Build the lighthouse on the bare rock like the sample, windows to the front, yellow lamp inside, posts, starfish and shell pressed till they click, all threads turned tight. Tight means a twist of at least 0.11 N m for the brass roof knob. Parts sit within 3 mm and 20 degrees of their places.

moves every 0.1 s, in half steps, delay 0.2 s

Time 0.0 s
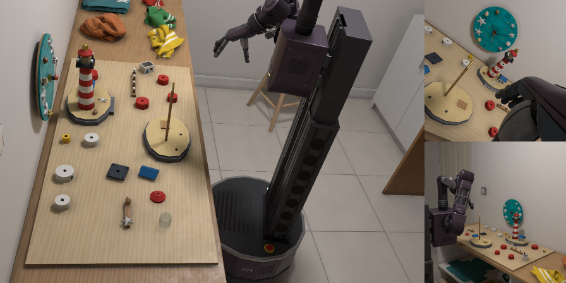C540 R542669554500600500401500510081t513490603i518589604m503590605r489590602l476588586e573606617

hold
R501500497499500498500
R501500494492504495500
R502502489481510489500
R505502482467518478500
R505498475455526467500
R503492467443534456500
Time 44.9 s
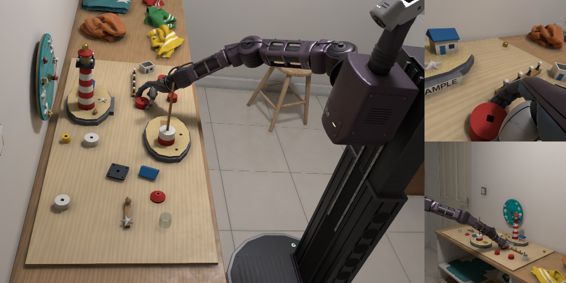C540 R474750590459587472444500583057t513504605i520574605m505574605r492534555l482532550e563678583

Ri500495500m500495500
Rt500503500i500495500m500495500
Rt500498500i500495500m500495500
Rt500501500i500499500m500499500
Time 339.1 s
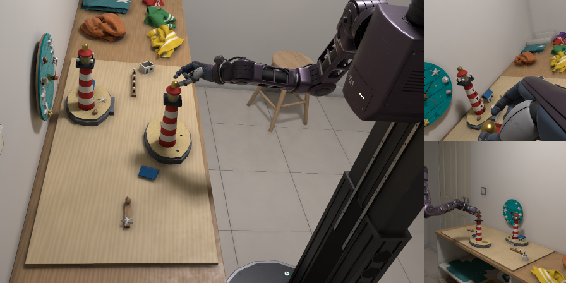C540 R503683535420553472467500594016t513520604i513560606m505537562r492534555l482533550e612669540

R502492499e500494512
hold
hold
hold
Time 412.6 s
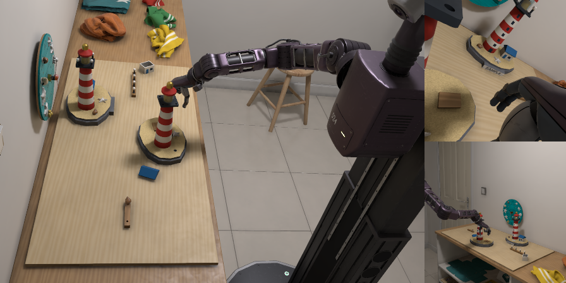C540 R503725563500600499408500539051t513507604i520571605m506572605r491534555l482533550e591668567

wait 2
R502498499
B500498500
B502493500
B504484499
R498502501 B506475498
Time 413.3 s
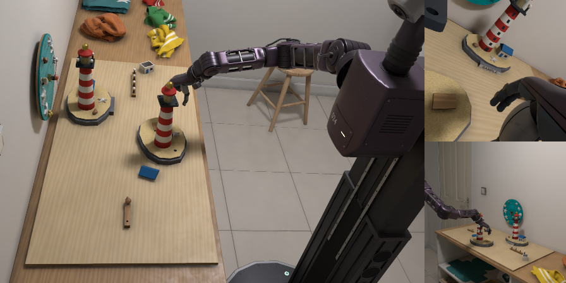C540 R503724564500600499409500540051t513507604i520571605m506572605r491534555l482533550e590667568

B508467498
B510460498
B511455498
B512449498
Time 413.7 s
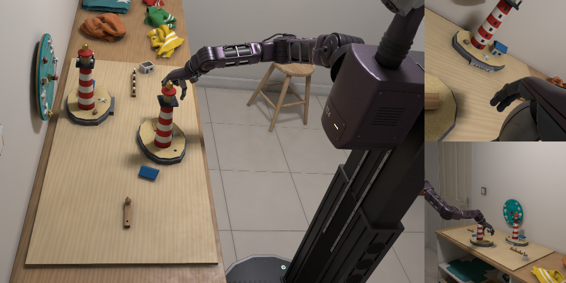C540 R499724577500600499409500541051t513507604i520571605m506572605r491534555l482533550e585667582

B512446497
B513444497
B513444497
B513445497
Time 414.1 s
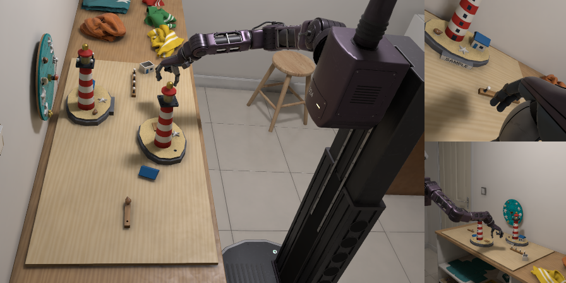C540 R493724596500600499409500541051t513507604i520571605m506572605r491534555l482533550e580667598

B512448497
B512451497
B511456498
B509462498
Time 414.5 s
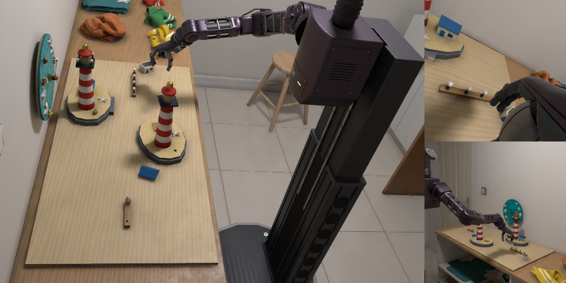C540 R485724620500600499409500542051t513507604i520571605m506572605r491534555l482533550e572667621

B507469498
B505478499
B503486500
hold
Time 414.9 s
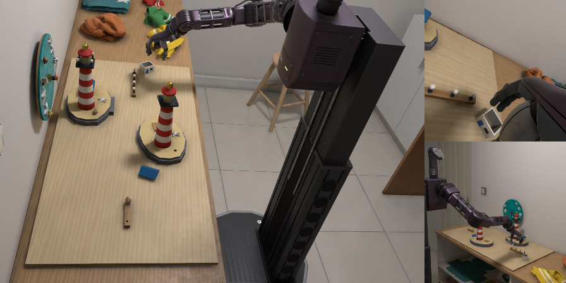C540 R479725638500600499410501543051t513507604i520571605m506572605r491534555l482533550e566667640

hold
B500500500
R500504504500504500500
R497512514500510500500
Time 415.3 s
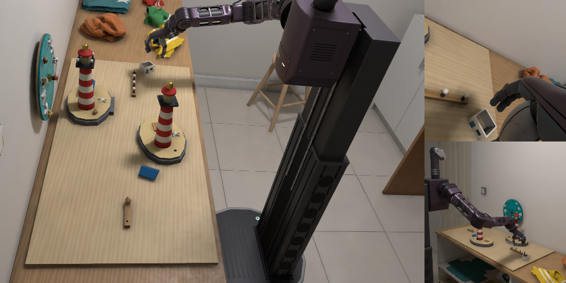C540 R479724640500600499410500543051t513507604i520571605m506572605r491534555l482533550e566667641

R495524525500518500500
R493532533501526502500
R493538540503532501500
R492540543502534499500
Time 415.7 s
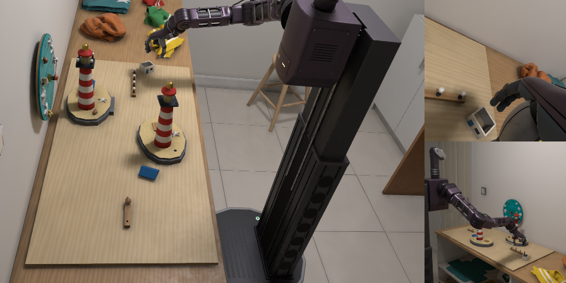C540 R478727643500600499412501548051t513507604i520571605m506572605r491534555l482533550e565669640

R492542543502534499500
R493538540503532501500
R495528529503524501500
R498518518500516500500
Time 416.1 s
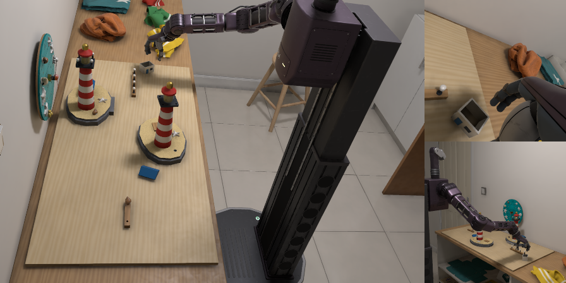C540 R477735652500600499425501567051t513507604i520571605m506572605r491534555l482533550e561675635

R500508507
hold
hold
hold
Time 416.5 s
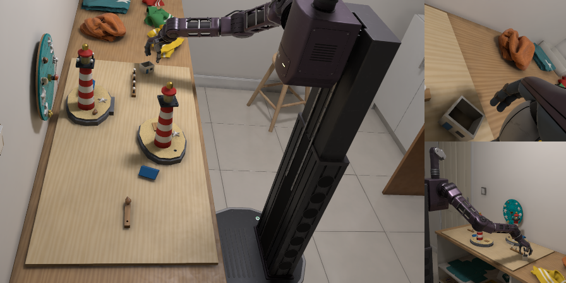C540 R476739656500600499434501575051t513507604i520571605m506572605r491534555l482533550e557677631

hold
R499498498
R499496498
hold
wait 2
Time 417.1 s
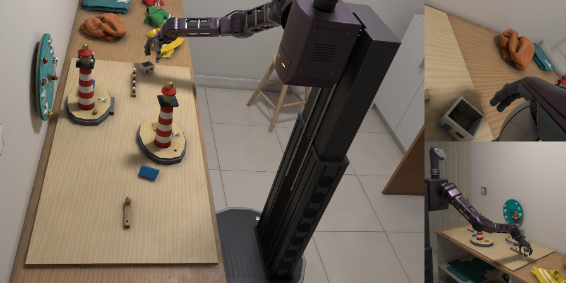C540 R475739656500600500434500575051t513507604i520571605m506572605r491534555l482533550e557677631

R495506492
R486516485
R477532479
R476540477t500502500
R484538482t500507500i499497500m500497499
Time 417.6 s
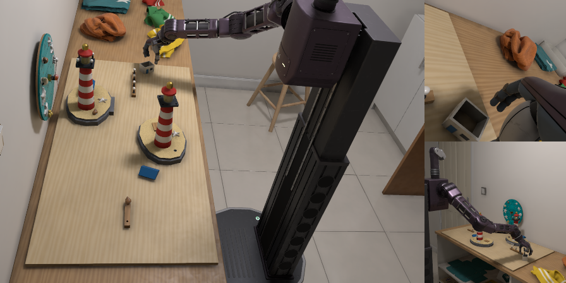C540 R473742654500600499434501575051t513507604i520571605m506572605r491534555l482533550e553679628

R493528490t500502500i500497500m500497500
R500514496t500505500
Rt499499500
hold
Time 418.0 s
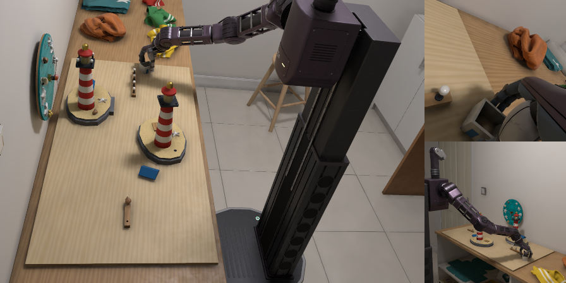C540 R471748652500600499434501575045t513511604i520569605m506569605r491534555l482533550e549681623

Rt500504500i500495500m500495500
hold
Ri500495500m500495500
Rt500504500i500495500m500495500
Rt500499500i500499500m500495500
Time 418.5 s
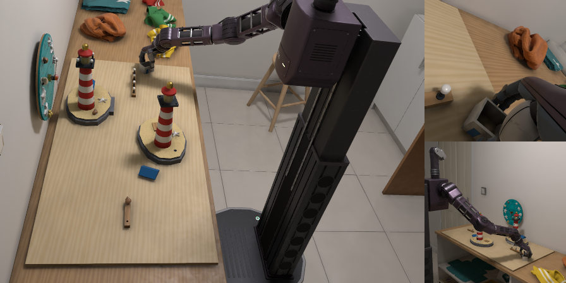C540 R471748652500600500434500575037t513515604i520564605m505564605r491534555l482533550e549681623

Rt500501500i500499500m500499500
Rt500507499i499498499m500498499r500500499l501500499
Rt501513498i499495499m500497498r500500497l501500498
Rt501511498m500496498
Rt500510498i500494499m500495498l501500498
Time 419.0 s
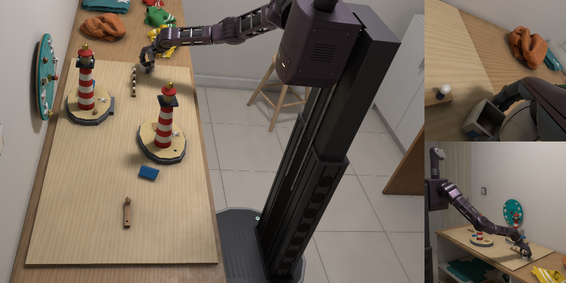C540 R471748652500600500434500575034t513516604i520562605m506563605r491534554l482533549e549681623

R502498499r500500498l501500498
Rr500500498
Rm499495499r500500498l500500498
hold
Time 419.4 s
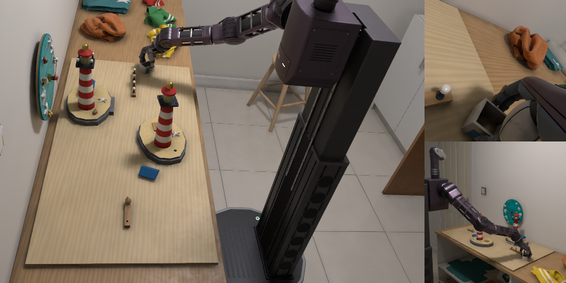C540 R471748652500600500434500575034t512516604i520562605m506562605r492534551l483533546e549681623

R502492499r500500498l500500498
R502480499
R502464492501498502500
R504450481501494502500t501510498r500501498l500501499
R509450459502486499500
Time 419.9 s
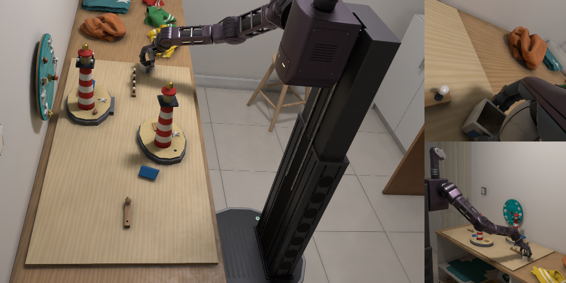C540 R471747652500600500434500575034t512516604i520562605m505562605r492534549l482533544e550681624

R514466429500476500500
R519484404500466500500
R523494388499460498500e533502514
R524496382499458498500
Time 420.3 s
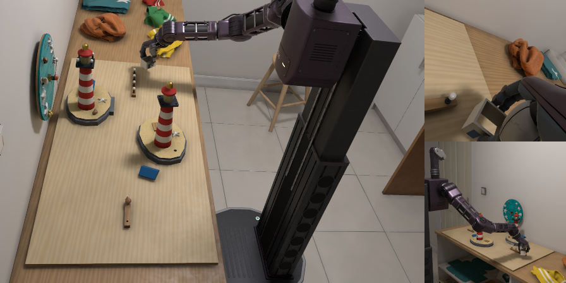C540 R472738643500600501426499567034t512516604i520562605m505562605r492535548l482534543e558680629

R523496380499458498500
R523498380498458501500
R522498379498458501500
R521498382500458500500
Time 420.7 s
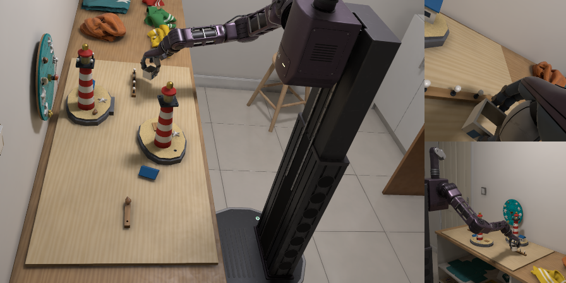C540 R476737623500600501412500547033t512516604i520562605m505562605r492535548l482534543e562681630

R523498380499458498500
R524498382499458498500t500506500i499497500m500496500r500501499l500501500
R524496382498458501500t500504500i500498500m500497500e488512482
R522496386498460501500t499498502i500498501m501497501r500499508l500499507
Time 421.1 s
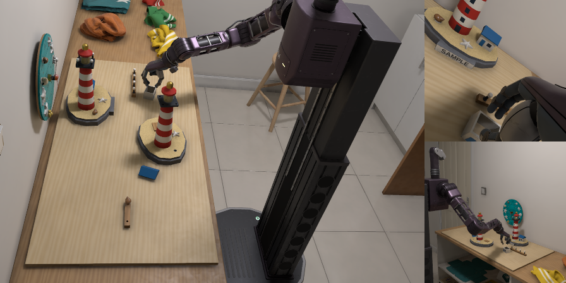C540 R481737600500600501402500520021t513524602i520557604m505558604r492535548l482534543e563684627

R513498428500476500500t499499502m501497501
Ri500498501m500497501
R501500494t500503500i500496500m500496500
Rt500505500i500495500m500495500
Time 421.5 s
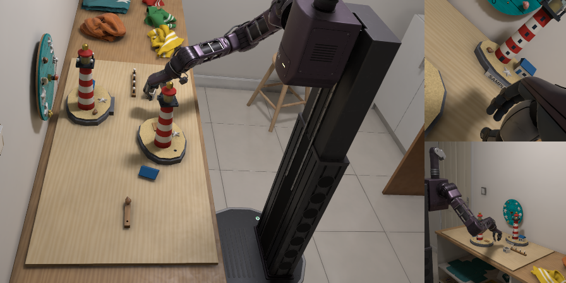C540 R484737579500600501400500495017t513525604i520555605m506554605r492534554l482533549e560687623

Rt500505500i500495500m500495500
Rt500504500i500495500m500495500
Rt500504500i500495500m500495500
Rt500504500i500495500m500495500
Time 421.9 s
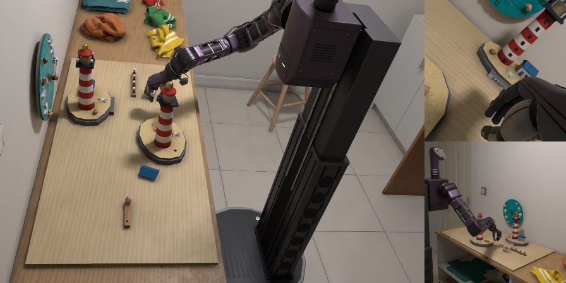C540 R485737579500600500400500495007t513530605i520549605m505548605r492534555l482533550e560687623

R499500503t500491500i500507500m500510500
R499500513500502500500t500478500i500522500m500524500
R497500528500506500500t500476500i500525500m500526500
R493502552500510500500
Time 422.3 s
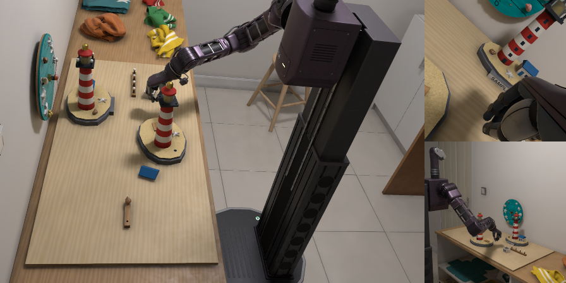C540 R484737580500600500400500495009t513528605i520549606m506550605r492534555l482533550e561687623

R490506576500514500500
R486508600500518500500
R486508607500518500500
R487504601501518502500
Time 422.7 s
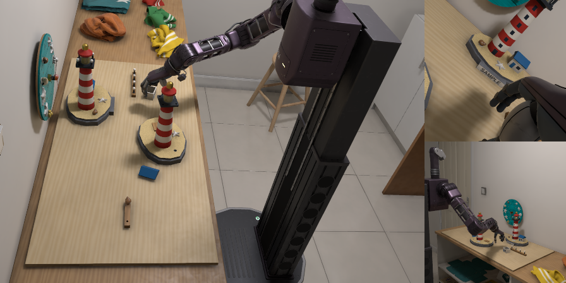C540 R483737589500600500400500501050t513508605i520571606m506571605r492534555l482533550e562684627

R489504586503516501500
R493504559502512499500
R495502537
hold
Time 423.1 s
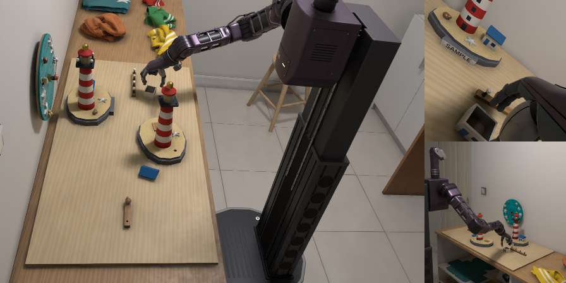C540 R480739609500600500401500513052t513507605i520571606m506572605r492534555l482533550e564680632

R498498504501502502500
hold
hold
hold
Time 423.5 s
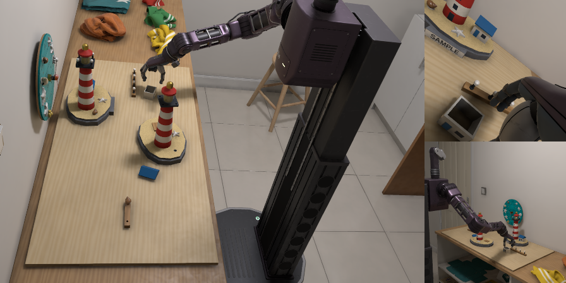C540 R480739614500600501401500516052t513507605i520571606m506572605r492534555l482533550e564678633

hold
R501500497
hold
R501500497
R501500497
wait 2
R500506488
R498514478
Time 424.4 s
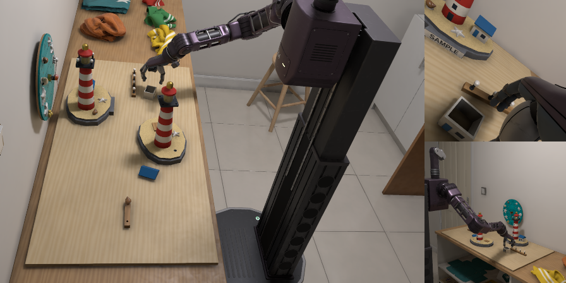C540 R479740613500600501401500516052t513507605i520571606m506572605r492534555l482533550e564679633

R495528467
R494536466i500501500
R498536475t500505500i500498500m500497500
R500528488t500503500i500497500
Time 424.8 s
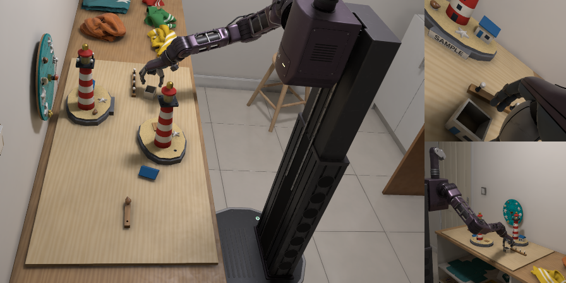C540 R479743609500600501401500516052t513507605i520571606m506572605r492534555l482533550e563683628

R501516497t500504500i500498500
Rt500499500i500501500
Rt500499500i500499500
Rt500504500i500496500m500495500
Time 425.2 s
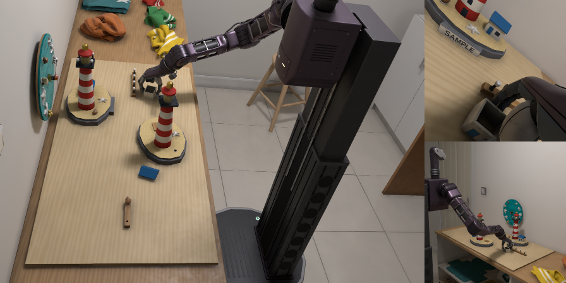C540 R478748607500600501401500516046t513510605i520569606m506569605r492534555l482533550e562685626

hold
Ri500495500m500495500
Rt500504500i500495500m500495500
Rt500504500i500494500m500495500
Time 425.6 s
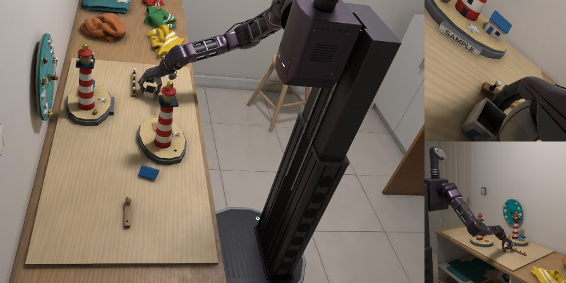C540 R478748607500600501401499516039t513514605i520566606m506565605r492534555l482533550e562685626

Rt500499500i500494500m500499500
Rt500503499i500498499m500498499
Rt500509499i500497499m500497499r500500498l501500499
Rt501514498m500495499l501500498
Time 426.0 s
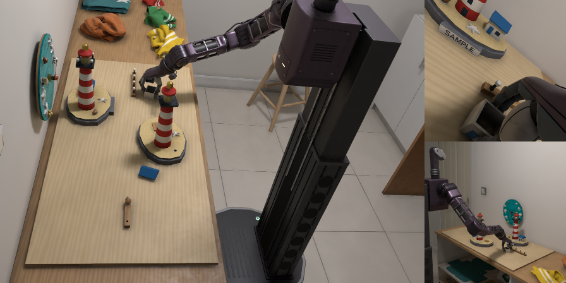C540 R478748607500600501401500516036t513513605i520561606m506562605r492534555l482533550e562685626

Rt501512498i499496499r500500497
Rt501512498i499494499m499494498l501500498
Rt501511498m499493498r500500498l500500498
Rr500500498l500500498
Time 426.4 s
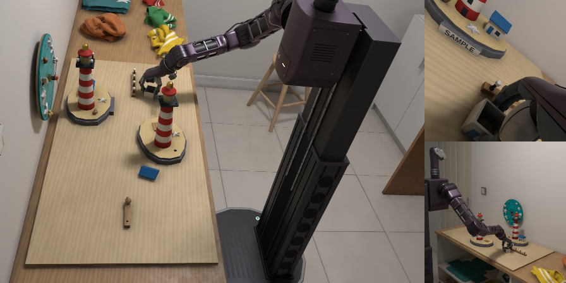C540 R478748607500600501401500516033t513516605i520562605m506562605r492534553l483533548e562685626

Rr500500498l500500498
R501492497
R501480497r500500498l500500498
R502460492500498500500
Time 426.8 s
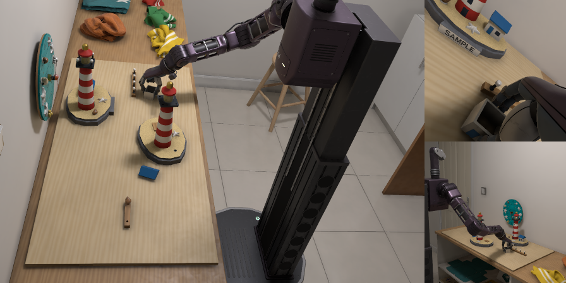C540 R478748607500600501401500516033t513516605i520562605m505561605r492534550l482533546e562685626

R504440481500494500500e497474525
R509434456500488500500r500501499l500501499
R516438425500480500500
R521452400500472500500
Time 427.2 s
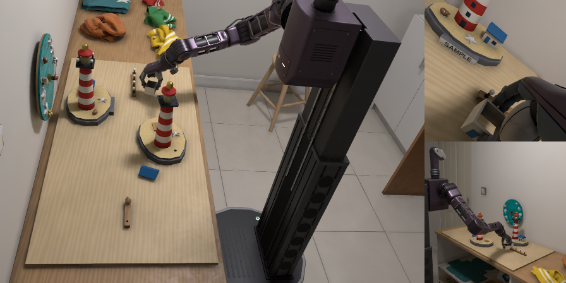C540 R479740605499600501401499514033t513516605i520562605m505561605r492534549l482533544e563683629

R524466387500468500500r499501499l500501499
R523482380499468498500
R523500380499468498500
R523516385499468498500
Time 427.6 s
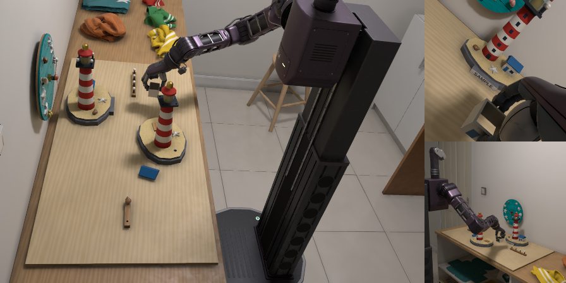C540 R483731583499600501400499493033t513516605i520562605m505561605r491535548l482535543e560683627

R521526396500472500500
R518526417500478500500
R512520442500484500500
R508512468
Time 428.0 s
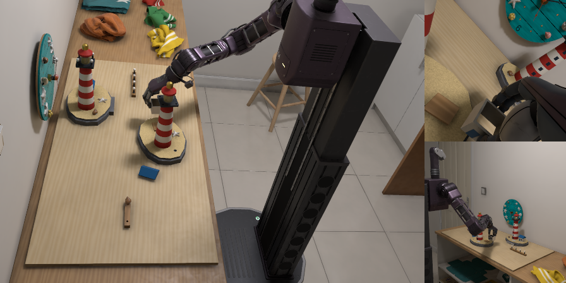C540 R487735562500600501403500474033t513516605i520562605m505561605r491535547l482535543e557690617

hold
hold
R501500497
R501500497500498500500
